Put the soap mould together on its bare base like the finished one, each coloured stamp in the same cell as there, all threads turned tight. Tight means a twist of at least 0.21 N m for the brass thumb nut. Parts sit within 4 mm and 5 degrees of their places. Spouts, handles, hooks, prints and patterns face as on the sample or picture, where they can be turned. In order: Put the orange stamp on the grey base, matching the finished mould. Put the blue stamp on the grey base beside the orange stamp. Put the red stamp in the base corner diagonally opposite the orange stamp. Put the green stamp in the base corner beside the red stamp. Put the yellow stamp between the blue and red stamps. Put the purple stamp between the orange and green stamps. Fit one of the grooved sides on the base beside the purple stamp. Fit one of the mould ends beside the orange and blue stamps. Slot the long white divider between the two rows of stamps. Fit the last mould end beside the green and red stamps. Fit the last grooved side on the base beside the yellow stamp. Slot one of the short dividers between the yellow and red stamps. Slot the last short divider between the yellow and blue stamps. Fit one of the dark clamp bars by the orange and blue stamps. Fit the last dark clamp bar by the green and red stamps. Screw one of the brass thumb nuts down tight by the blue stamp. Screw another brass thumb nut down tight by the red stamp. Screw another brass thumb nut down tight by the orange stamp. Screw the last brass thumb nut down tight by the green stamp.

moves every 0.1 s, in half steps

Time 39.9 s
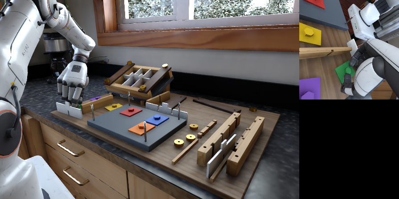C519 R417580456479598498507499400014t524542654i524592657m509561605r486557593l469555584e427486391

R501504497
R501500497
hold
Rt500505500i501494499
hold
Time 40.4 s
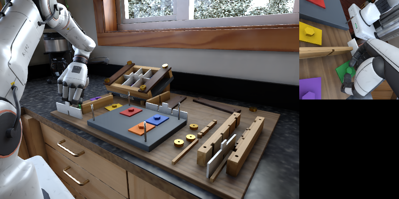C519 R418581456479598498507499400010t525544654i525589657m509561605r486557593l469555584e427486391

hold
Rt500502500i501495500
hold
Rt500502500i500495500
Rt500501499i500498499
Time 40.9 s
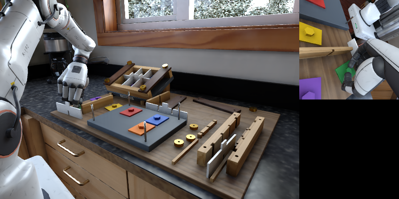C519 R418581456479598498507499400005t525547655i526584657m509561605r486557593l469555584e427486391

Rt501506497i501493496m500500496r500500497l501501497
Rt501512494i502488493m500499495r500500496l501501496
Rr500500496
R501492497t501515494i502486493m500500495r500500496l501501496
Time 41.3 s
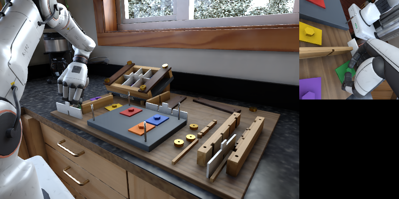C519 R418581456479598498507499400004t525547654i525583656m509561600r486557589l470556581e427486391

R501484497i503486493m500500495r500500496
R501466494r500500496l501501497
R506448491m500500496r500501496l500501497
R519438481500502500500i502485493m500500496r499501496l500501497
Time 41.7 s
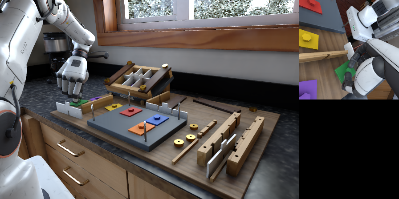C519 R419573456479598498507500400003t524548655i526583656m509561595r486558585l470558576e427484389

R532440468500504500500
R549450453500508500500m500501497r499501496l500501497
R568464439500510500500
R581474429498510501500
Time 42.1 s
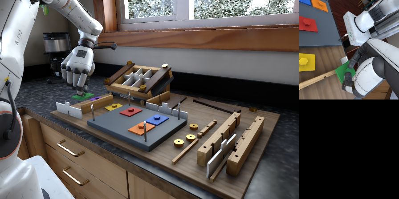C519 R431563445479598501501501400004t524547655i525583657m509562591r486559580l469559573e432473380

R585480424497510499500t502515493m500502498r500502499l500500499
R585480424497512499500
R585482424497512499500
R583484425496512498500
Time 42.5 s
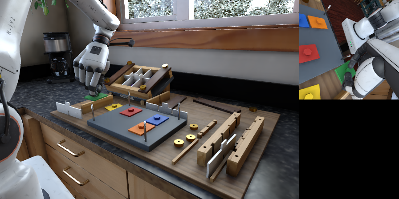C519 R448559430478598503492501400005t524547655i525583657m509564589r486560580l469559572e438463366

R583488425496512498500
R576500432497510499500
R562520445497508499500
R544542461
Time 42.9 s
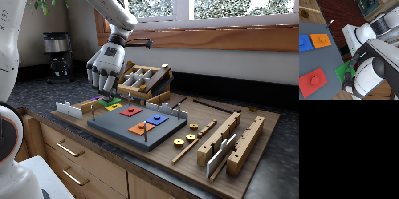C519 R463561417478597504485501401005t524547655i525583657m509564589r486560580l469559572e443459358

R526556474498502497500
R510552486498502497500
R503536493
R502520496500500500500
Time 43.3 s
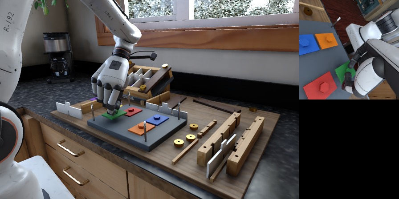C519 R465571414479598503484499401005t524547655i525583657m509564589r486560580l469559572e445461360

hold
hold
hold
hold
R499502498501502497500
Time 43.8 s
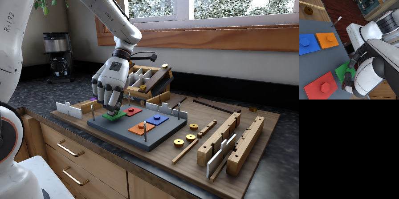C519 R466572414479598503484499401005t524547655i525583657m509564589r486560580l469559572e445461360

R498508497500502493500
R500512496500502493500
R500512496500502496500
R500512496
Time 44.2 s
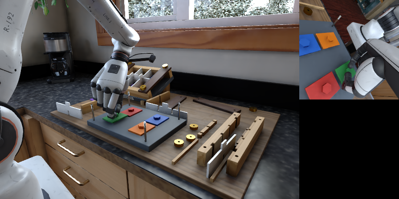C519 R466574414483599503482500402005t524547655i525583657m509564589r486560580l469559572e445461360

R501510497
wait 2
Rt501511495i502489494r500501499
Rt501504498i501496498
Rt500499500i500501500r500499500
Rt500498500r500499500
Rt500498500i500502500
Rt500497500i499503500
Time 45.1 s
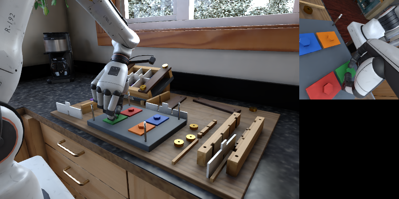C519 R466576414483599503482500402007t524546655i525584657m509564589r486560580l469559572e445461361

Rt500497500i499504500
Ri499504500m500499502r500500502l500499502
Rt500501500i500502500m500499508r500499505
Rt500501500m500497510l501497507
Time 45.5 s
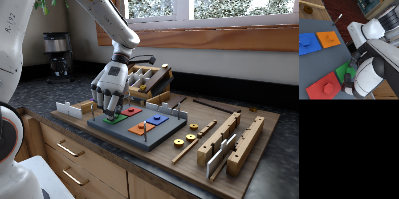C519 R466576414483599503482500402011t524543655i525589657m509563592r486559582l468558574e445461361

Rm500498510r500498509l501499505
R499488498m500500508l502497505
R498478501t500498500i500502499m500500503r500499506l501498504
R497472511501502497500m500501503l501498504
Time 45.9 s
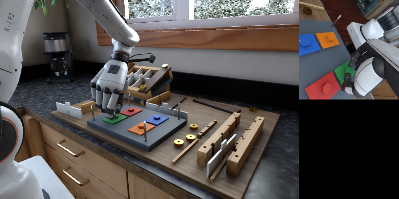C519 R466574414483599503482500402010t524544655i525589657m509561603r486557591l470555580e445461360

R494474525500504496500t500498500m500501502r500500503
R489484547499506494500l500501502
R484498569499510494500
R478508589497514492500m500500501l500501502
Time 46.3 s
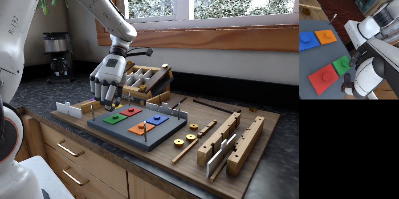C519 R464570424488599502478500402013t524542655i525591656m509562605r486557593l470555584e444464366

R476508602498516489500
R479508603497516488500
R478508598500514488500
R481508580502512492500
